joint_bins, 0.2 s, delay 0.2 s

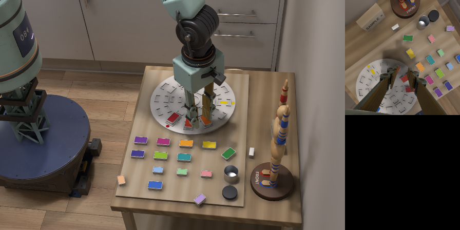R joints 21 54 97 0 28 22, 792 -299 73, 0 0 -100, -69 -72 0, 38. Torso joints 155. Camera 903 -1215 1129, -14 65 -75, 99 14 -6

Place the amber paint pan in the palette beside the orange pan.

133 128 130 127 126 79 55 128
